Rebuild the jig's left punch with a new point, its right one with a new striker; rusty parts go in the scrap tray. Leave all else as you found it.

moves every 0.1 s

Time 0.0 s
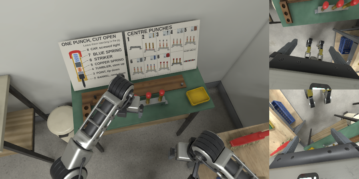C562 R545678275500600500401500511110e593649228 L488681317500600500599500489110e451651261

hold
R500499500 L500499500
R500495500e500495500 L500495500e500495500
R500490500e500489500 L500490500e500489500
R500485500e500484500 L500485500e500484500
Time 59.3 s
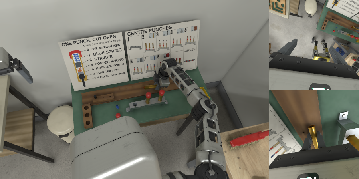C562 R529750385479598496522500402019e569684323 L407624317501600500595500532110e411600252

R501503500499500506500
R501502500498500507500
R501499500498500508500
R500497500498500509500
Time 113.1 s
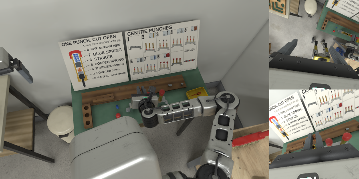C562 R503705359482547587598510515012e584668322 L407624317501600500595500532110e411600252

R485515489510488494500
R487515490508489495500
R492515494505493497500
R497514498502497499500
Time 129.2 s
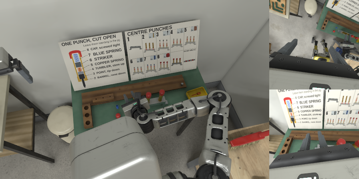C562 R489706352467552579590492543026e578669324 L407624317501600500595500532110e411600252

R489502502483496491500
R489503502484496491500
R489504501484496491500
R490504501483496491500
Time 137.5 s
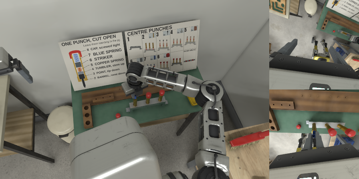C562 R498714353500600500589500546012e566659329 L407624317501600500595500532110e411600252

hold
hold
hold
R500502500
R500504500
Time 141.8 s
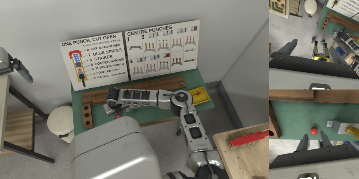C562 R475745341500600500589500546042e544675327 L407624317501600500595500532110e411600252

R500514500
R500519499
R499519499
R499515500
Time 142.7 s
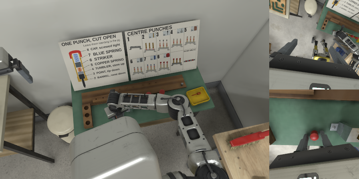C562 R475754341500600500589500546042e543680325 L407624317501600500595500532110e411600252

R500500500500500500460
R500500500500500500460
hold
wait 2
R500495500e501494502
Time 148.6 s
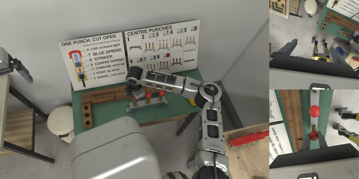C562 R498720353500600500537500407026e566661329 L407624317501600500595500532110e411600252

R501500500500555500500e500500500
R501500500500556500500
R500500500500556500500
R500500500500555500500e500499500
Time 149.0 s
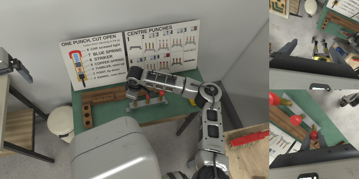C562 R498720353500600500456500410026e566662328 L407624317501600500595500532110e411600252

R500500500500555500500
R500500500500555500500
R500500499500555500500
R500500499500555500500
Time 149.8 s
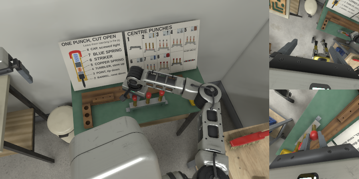C562 R498720353500600500413500549026e566663328 L407624317501600500595500532110e411600252

R500500499500555499500
R500500499500555500500
R500500499500551500511e500500500
R500500499500533500500
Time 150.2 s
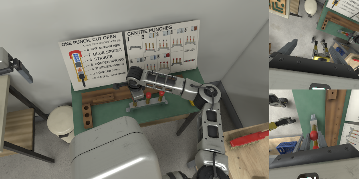C562 R498720353500600500474500597031e566664328 L407624317501600500595500532110e411600252

hold
hold
hold
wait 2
R500501501
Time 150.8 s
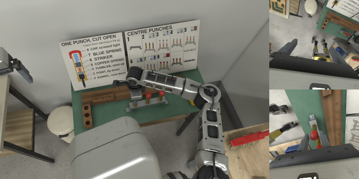C562 R498720353500600500485500599037e566663328 L407624317501600500595500532110e411600252

R500502501
R500502500500496500500
R500501500500477500500
R500501500500456500500
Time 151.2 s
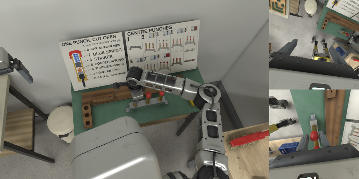C562 R498721353500600500471500596037e566664328 L407624317501600500595500532110e411600252

R500500500500446500500
R500500500500444500500e501497500
R500500500500444500500
R500500500500444500500
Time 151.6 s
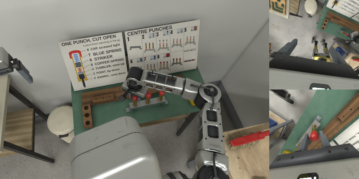C562 R498721353500600501406500535037e566663328 L407624317501600500595500532110e411600252

R500500500499444499500
R500500500500444499500e498495501
R500500500500444500500
R501500500500444500500
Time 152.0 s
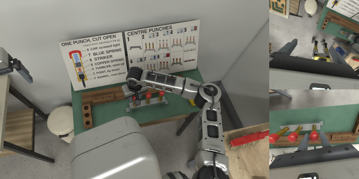C562 R498721353500600500411500454037e566662328 L407624317501600500595499532110e411600252

R500500500500444500500
R500500500500444500500e498497501
R500500500500444500500
R500499500500444500500
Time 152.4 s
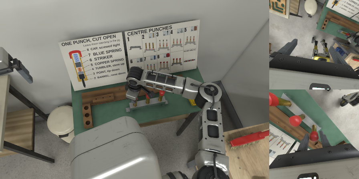C562 R498721353500600500475500403037e566661328 L407624317501600500595499532110e411600252

R500500500500444499500
R500500500500444499500e500497500
R500500500500444500500
R500500500500444500500
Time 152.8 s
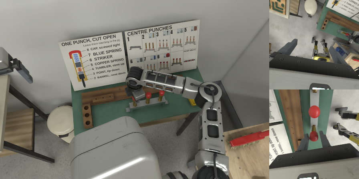C562 R498721353500600500554500416037e566661329 L407624317501600500595500532110e411600252

R500500500500444500500
R500500500500444500500e498496501
R500500500500444500500
R500500500500444500500
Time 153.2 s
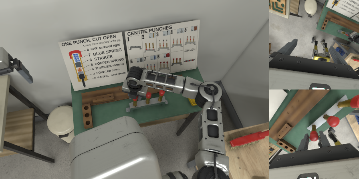C562 R498721353500600500599500484037e566660329 L407624317501600500595500532110e411600252

R500500500500443500500
R500500500500444500500e500498500
R500500500500444500500
R500500500500448500500
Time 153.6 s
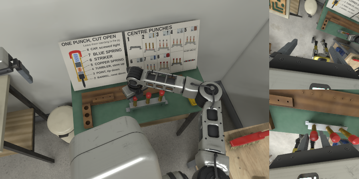C562 R498721353500600500578500562037e566660329 L407624317501600500595500532110e411600252

R500500500500467500500
R500500500500488500500
hold
R500500500500500500463
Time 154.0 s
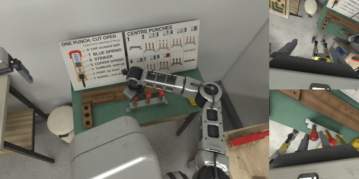C562 R498721353500600500565500576032e566660329 L407624317501600500595499532110e411600252

hold
hold
hold
R500500500500504500500
R500500500500523500500e498497501
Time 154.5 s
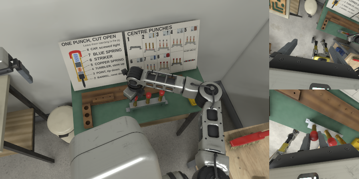C562 R498721353500600500566500575026e566660329 L407624317501600500595500532110e411600252

R500500500500544500500
R500500500500554500500
R500500500500556500500
R500500500500556500500e500501500
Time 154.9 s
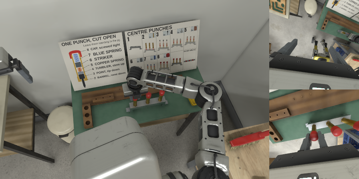C562 R498721353500600500599500512026e566661329 L407624317501600500595499532110e411600252

R500500500500556500500
R500500500500556500500
R500500500500556500500e500499500
R501500500500557500500
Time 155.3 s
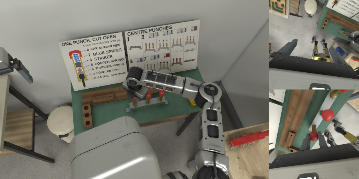C562 R498721353500600500576500435026e566661329 L407624317501600500595500532110e411600252

R501500500500557500500
R501499500500556500500
R501499500500556499500e500498500
R501499500500556499500
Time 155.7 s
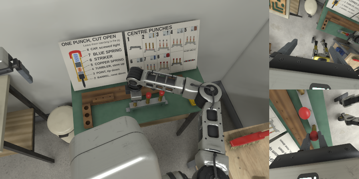C562 R498721353500600501513501401026e566661329 L407624317501600500595499532110e411600252

R501499500500556500500
R500499500500556500500
R500499500500556500500e499500500
R500499500500557500500
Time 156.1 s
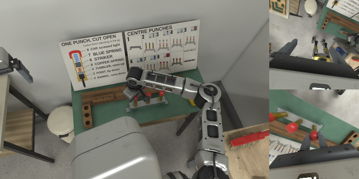C562 R498721353500600500428500431026e566662328 L407624317501600500595500532110e411600252

R500499499500557500500
R500499499500556500500e500501500
R500499500500556500500
R500499500500556500500
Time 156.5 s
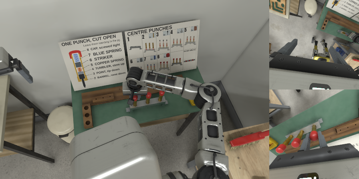C562 R498721353500600500400500508026e566663328 L407624317501600500595500532110e411600252

R500499500500556500500e500499500
R500499499500556500500
R500499499500556500500
R500499500500556500500
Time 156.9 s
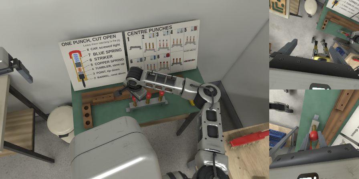C562 R498721353500600500439500579026e566664328 L407624317501600500595500532110e411600252

R500499500500553500511
R500499500500533500500
R500499499500512500500
hold
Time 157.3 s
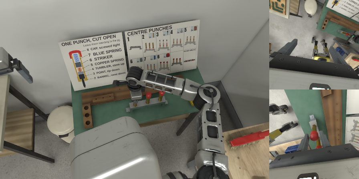C562 R498721353500600500485500599037e566665328 L407624317501600500595500532110e411600252

hold
hold
R501501500
R501501500500496500500e502496500
R500501500500477500500
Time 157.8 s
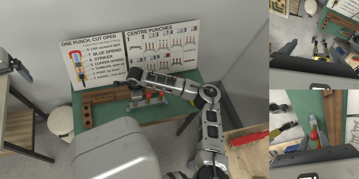C562 R498721353500600500483500598037e566664328 L407624317501600500595500532110e411600252

R499500501500456500500
R499500500500446500500
R500500500500444500500e501497500
R501500500500444500500
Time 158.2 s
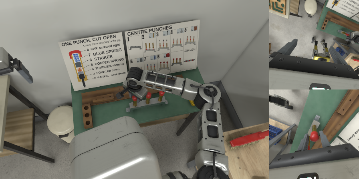C562 R498721353500600500421500562037e566664328 L407624317501600500595500532110e411600252

R500500501500444500500
R500500500500444500500
R500500500500444500500e498497501
R500500500500444499500
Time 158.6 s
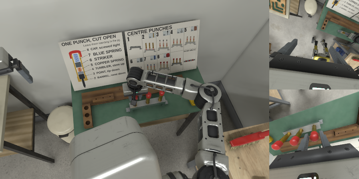C562 R498721353500600500404500473037e566663328 L407624317501600500595500532110e411600252

R500500500500444499500
R500500500500444500500e501497500
R500500500500444500500
R500499500500444500500
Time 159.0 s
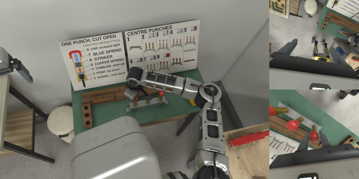C562 R498721353500600500455500411037e566662328 L407624317501600500595500532110e411600252

R500500500500444500500
R500500500500444500500e498497501
R500500500500444499500
R500500500500444499500
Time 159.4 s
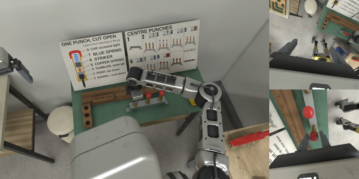C562 R498721353500600500536500407037e566661329 L407624317501600500595500532110e411600252

R500500500500444500500
R500500500500444500500e501497500
R500500500500444500500
R500500500500443500500
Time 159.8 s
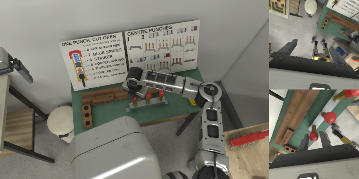C562 R498721353500600500593500464037e566661329 L407624317501600500595499532110e411600252

R500500500500444500500
R500500500500444500500e498496501
R500500500500444500500
R500500500500444500500
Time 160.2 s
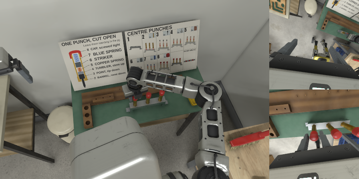C562 R498721353500600500589500545037e566660329 L407624317501600500595499532110e411600252

R500500500500448500500
R500500500500467500500
R500500500500488500500
R500500500500498500500
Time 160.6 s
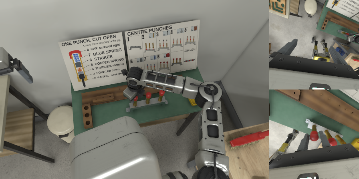C562 R498721353500600500565500576037e566660329 L407624317501600500595500532110e411600252

R500500500500500500463
hold
hold
hold
R500500500500504500500
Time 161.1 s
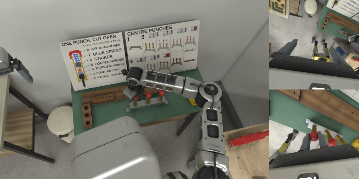C562 R498721353500600500565500576026e566660329 L407624317501600500595500532110e411600252

R500500500500523500500e500498500
R500500500500544500500
R500500500500554500500
R500500500500556500500e500500500
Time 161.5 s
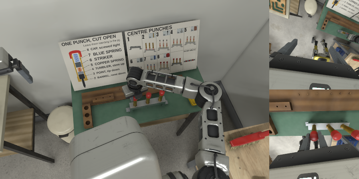C562 R498721353500600500591500542026e566661329 L407624317501600500595500532110e411600252

R500500500500556500500
R500500500500556499500
R500500500500556500500e500501500
R501500500500556500500
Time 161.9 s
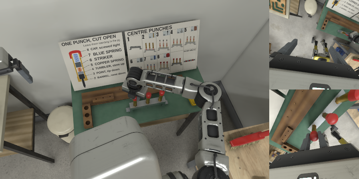C562 R498721353500600500588500452026e566661329 L407624317501600500595499532110e411600252

R501500500500557500500
R501500500500557500500e500500500
R501500500500556500500
R501500500499556500500
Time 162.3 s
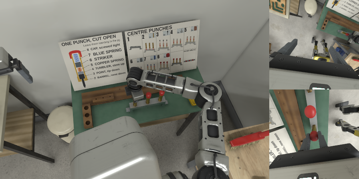C562 R498721353500600501523501403026e566661329 L407624317501600500595500532110e411600252

R501499500499556500500e500500500
R500499499500556499500
R500499499500556499500
R500499499500556500500
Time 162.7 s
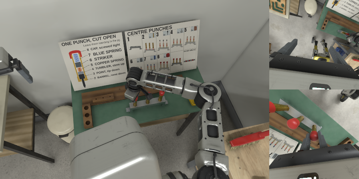C562 R498721353500600501452501412026e566662328 L407624317501600500595499532110e411600252

R500499500500556501500e501499500
R500499500500557500500
R500499500500557500500
R500499500500556500500
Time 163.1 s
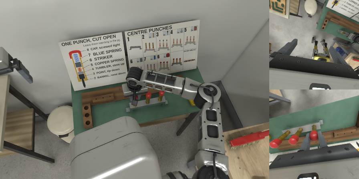C562 R498722353500600500401500488026e566663328 L407624317501600500595499532110e411600252

R500499500500556500500e500499500
R500499500500556500500
R500499499500556500500
R500499499500556500500
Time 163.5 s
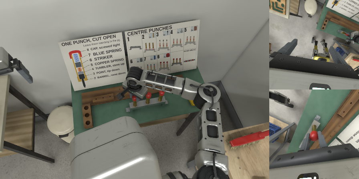C562 R498722353500600500424500565026e566663328 L407624317501600500595500532110e411600252

R500499500500556500500
R500499500500553500511e500500500
R500499500500533500500
R501499500500512500500
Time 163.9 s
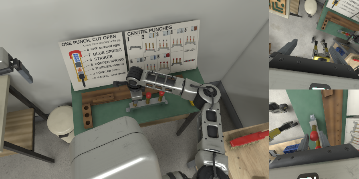C562 R498721353500600500483500599037e566664328 L407624317501600500595500532110e411600252

hold
hold
hold
R499501499
R500502499500496500500
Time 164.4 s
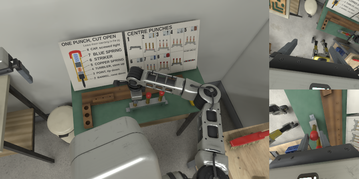C562 R498721353500600500485500599037e566664328 L407624317501600500595500532110e411600252

R500501500500477500500
R500500501500457500500
R500500500500447500500e501496500
R500500500500445500500
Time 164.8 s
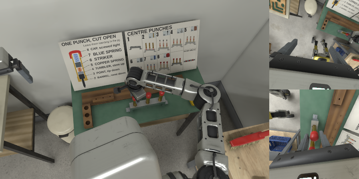C562 R498722353500600500445500584037e566664328 L407624317501600500595500532110e411600252

R500500500500445500500
R500500500500444500500
R500500500500444500500e501497500
R500500500500445500500
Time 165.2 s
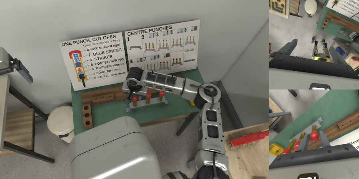C562 R498722353500600500401500516037e566663328 L407624317501600500595500532110e411600252

R500500500500445500500
R500500500500445500500
R500500500500445500500e498497501
R500500500500445499500
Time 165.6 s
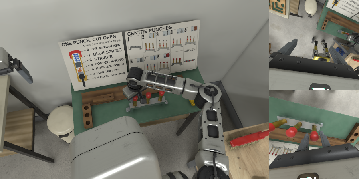C562 R498722353500600500427500431037e566662328 L407624317501600500595499532110e411600252

R500499500500444500500
R500500500500444500500e501497500
R500500500500445500500
R500500500500445500500
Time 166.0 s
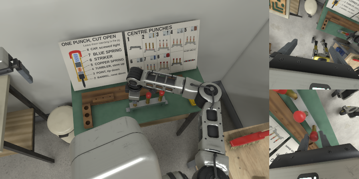C562 R498722353500600500491500400037e566661329 L407624317501600500595500532110e411600252

R500500500500445500500
R500500500500445500500e498496501
R500500500500445500500
R500500500500444500500
